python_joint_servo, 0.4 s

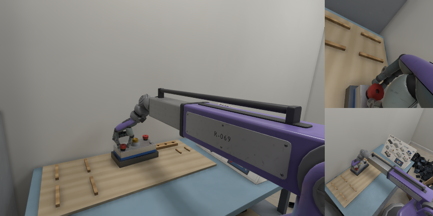R joints -12 87 214 35 -73 -71, 735 261 106, -1 0 -100, 23 97 -1, 23, tips 15 27 122, 24 65 123, 6 66 123, -9 30 72, -16 31 62. Torso joints 709. Base. Camera -62 308 473, 94 -27 -23, -27 -96 4
arm.servo_j([-0.217, 1.512, 0.214, 0.604, -1.271, -1.233])
arm.gripper.move(0.023)
arm.move_thumb(0.015, 0.027, 0.122)
arm.move_index(0.024, 0.065, 0.123)
arm.move_middle(0.006, 0.066, 0.123)
arm.move_ring(-0.009, 0.030, 0.072)
arm.move_little(-0.016, 0.031, 0.062)
torso.move(0.709)
base.move(0.000, 0.000, 0.000)

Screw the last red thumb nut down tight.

arm.servo_j([-0.326, 1.505, 0.145, 0.089, -0.870, -0.145])
arm.gripper.move(0.009)
arm.move_thumb(0.018, 0.048, 0.114)
arm.move_index(0.022, 0.053, 0.120)
arm.move_middle(0.005, 0.056, 0.119)
arm.move_ring(-0.009, 0.028, 0.066)
arm.move_little(-0.016, 0.030, 0.059)
